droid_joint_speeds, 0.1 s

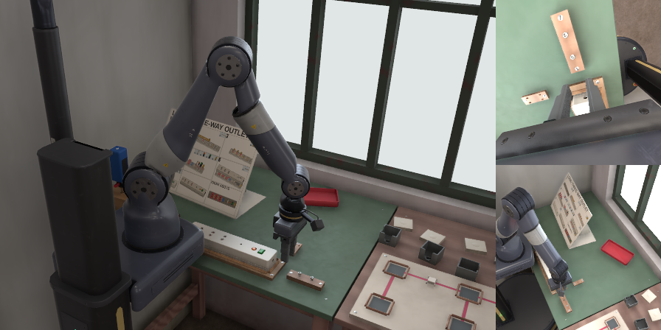R joints 63 38 108 1 36 26, 224 -322 69, 0 2 -100, -100 0 0, 26. Torso joints 576. Base. Camera -794 -747 882, 78 43 -45, 49 -87 3

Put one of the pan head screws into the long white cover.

[0.13, 0.27, -0.29, -0.05, -0.08, -0.08, 0.76, 0.000, 0.000, 0.000, 0.00]
